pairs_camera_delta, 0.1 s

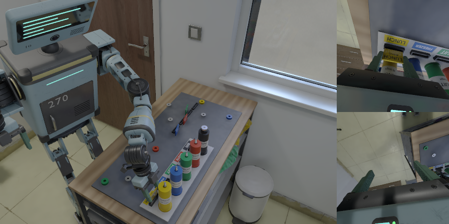R -505 144 870, 7 80 59, 59 -51 63, 110. L -61 331 1100, 28 84 48, 51 -55 67, 53. Base. Camera 1025, 0 -77 -64

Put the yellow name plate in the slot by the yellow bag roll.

R: position x=+0 y=+0 z=+0 | L: position x=+1 y=+2 z=+1 grip=-4 | base forward=+0 left=+0 turn_left=+0.0
